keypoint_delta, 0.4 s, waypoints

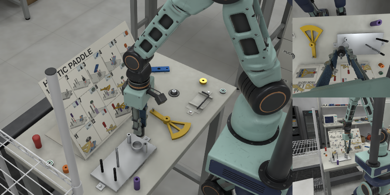R -21 908 823, 0 100 0, -40 0 -92, 29. Base. Camera 1008, 0 69 72, 100 0 0

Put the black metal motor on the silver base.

R491519482490500472507500528 B500500500
